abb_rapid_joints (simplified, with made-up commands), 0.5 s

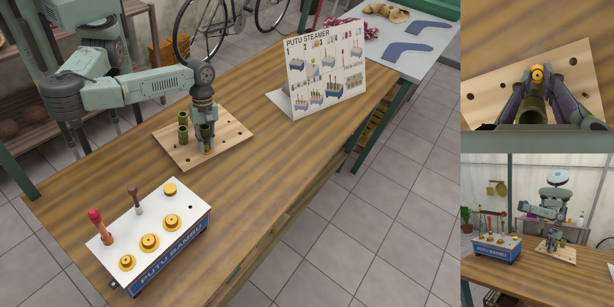R joints 51 102 -88 127 -95 89 108, 656 52 47, 25 -15 -96, -51 -86 0, 22. Torso joints 618. Base. Camera 1125 -448 781, -39 54 -75, 76 65 7
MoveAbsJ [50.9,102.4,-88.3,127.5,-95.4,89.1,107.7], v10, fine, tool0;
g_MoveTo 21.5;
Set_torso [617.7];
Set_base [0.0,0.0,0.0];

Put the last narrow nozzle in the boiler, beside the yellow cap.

MoveAbsJ [51.7,104.0,-85.1,126.6,-92.2,90.4,106.1], v50, fine, tool0;
g_MoveTo 15.6;
Set_base [-0.1,0.1,0.0];
